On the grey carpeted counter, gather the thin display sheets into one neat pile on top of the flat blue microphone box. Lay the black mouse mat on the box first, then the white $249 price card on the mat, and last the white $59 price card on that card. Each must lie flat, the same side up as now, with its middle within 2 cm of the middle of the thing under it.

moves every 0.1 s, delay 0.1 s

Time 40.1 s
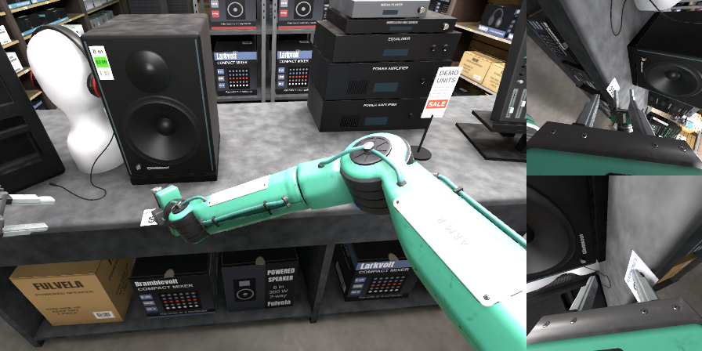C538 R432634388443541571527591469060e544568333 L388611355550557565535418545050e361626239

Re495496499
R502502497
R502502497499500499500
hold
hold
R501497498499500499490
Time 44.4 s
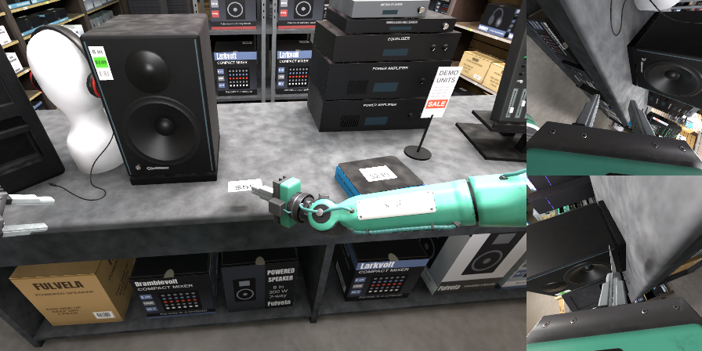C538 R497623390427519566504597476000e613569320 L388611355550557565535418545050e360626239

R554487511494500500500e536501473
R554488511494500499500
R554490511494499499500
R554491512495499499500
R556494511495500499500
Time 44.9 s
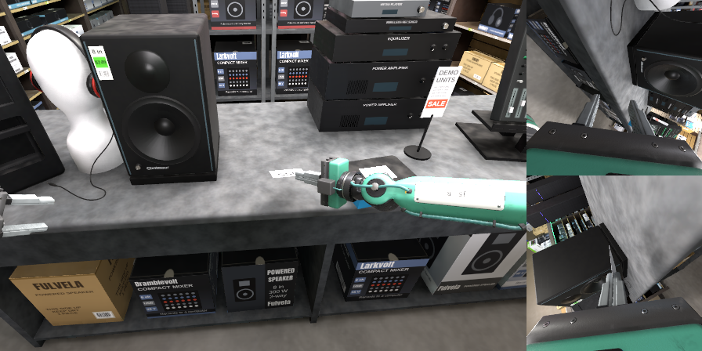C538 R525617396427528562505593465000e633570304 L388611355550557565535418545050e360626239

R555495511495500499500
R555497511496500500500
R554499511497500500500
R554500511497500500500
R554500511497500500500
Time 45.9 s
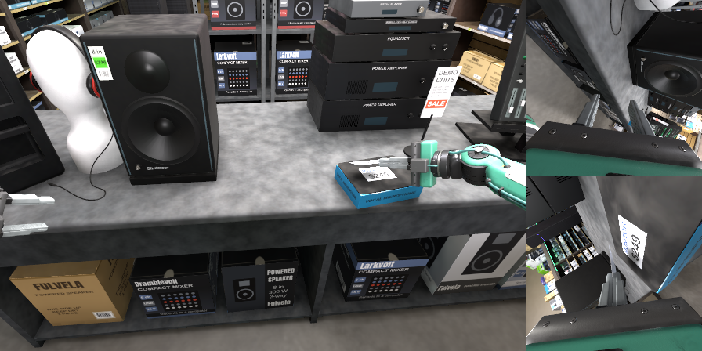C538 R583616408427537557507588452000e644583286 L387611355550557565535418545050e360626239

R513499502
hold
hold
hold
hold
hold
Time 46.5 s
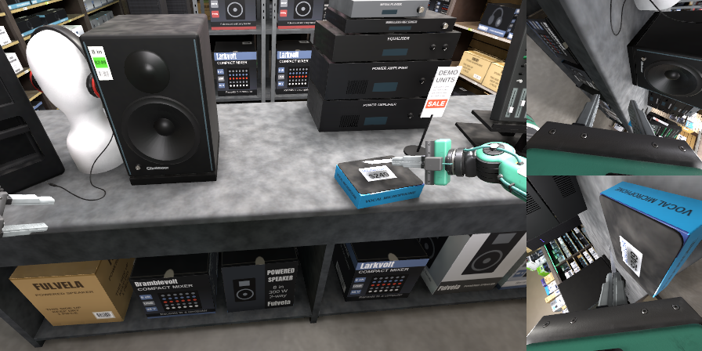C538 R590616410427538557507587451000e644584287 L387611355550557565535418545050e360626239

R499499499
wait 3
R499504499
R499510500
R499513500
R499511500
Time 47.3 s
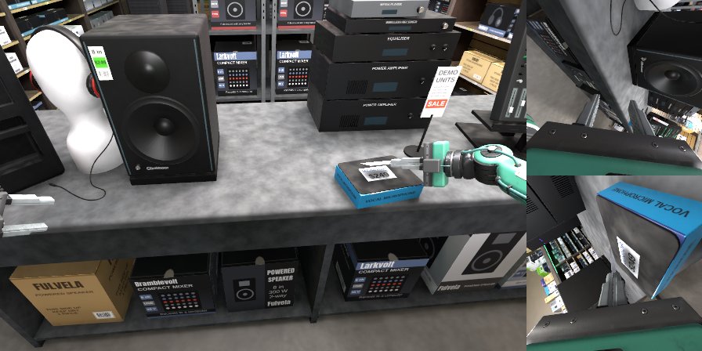C538 R589619410427538557507587451000e644585287 L387611355550557565535418545050e360626239

R499506499
hold
R500499499
hold
R500499499500500500526
hold
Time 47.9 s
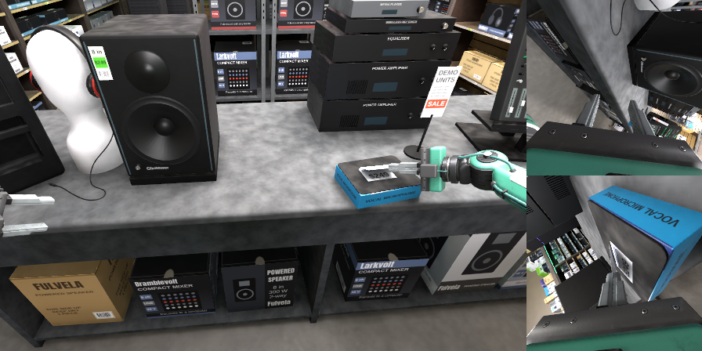C538 R589622410427538557507587451000e643586287 L387611355550557565535418545050e360626239

hold
hold
hold
hold
R504498492
R508496484
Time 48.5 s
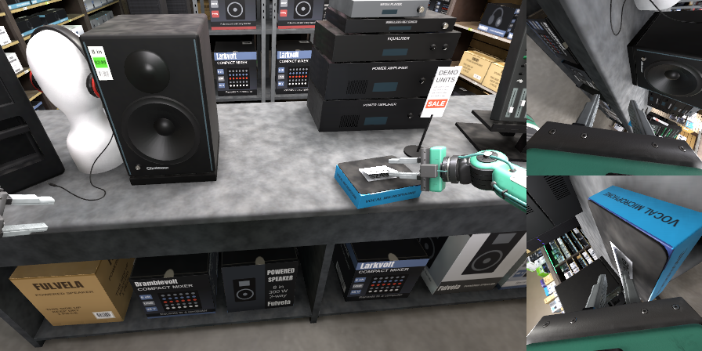C538 R589622410427538557507587451026e643586287 L387611355550557565535418545050e360626239

R511491478
R511487476
R513480473
R514474470
R515471468500499500500
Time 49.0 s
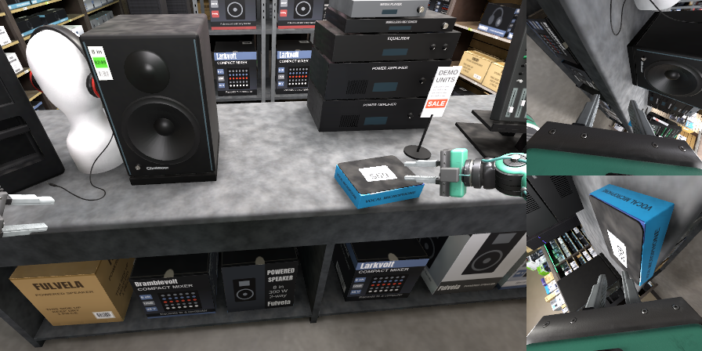C538 R595616398427538557507587451026e650582277 L387611355550557565535418545050e360626239

R515473470
R512479476
R507485483
R503492491
hold
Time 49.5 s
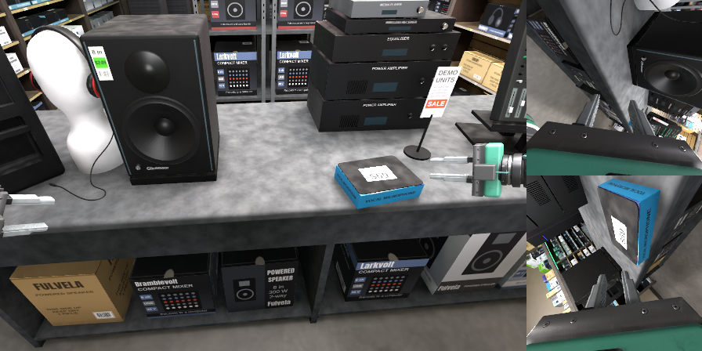C538 R601605386427538557507587451026e656574264 L387611356550557565535418545050e360626240

hold
hold
hold
hold
hold
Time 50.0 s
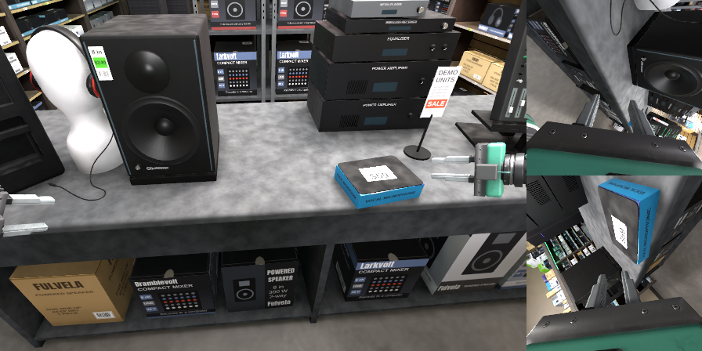C538 R602605386427538556507587451026e657573263 L387611356550557565535418545050e360626240

R500499499
hold
hold
hold
hold
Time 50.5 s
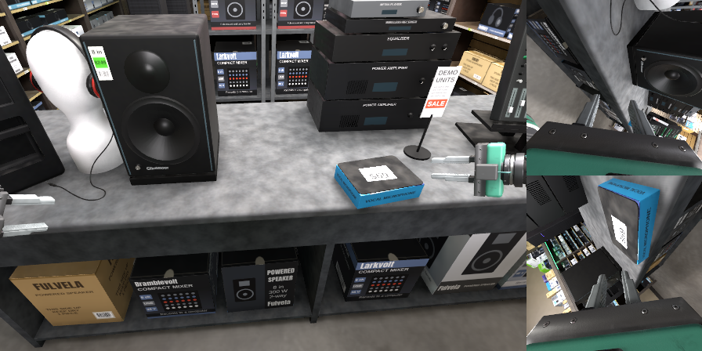C538 R602605386427538556507587451026e657573263 L387611356550557565535418545050e360626240

done
